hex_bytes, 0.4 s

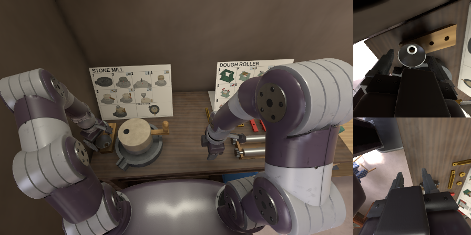R 136 624 267, 0 100 0, -6 0 100, 50. L -365 713 363, 0 100 0, 44 0 90, 94. Base. Camera 799, 0 82 57, 100 0 0

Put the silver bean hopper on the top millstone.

8008008008008008007867F78018FE8198097FF000800800800
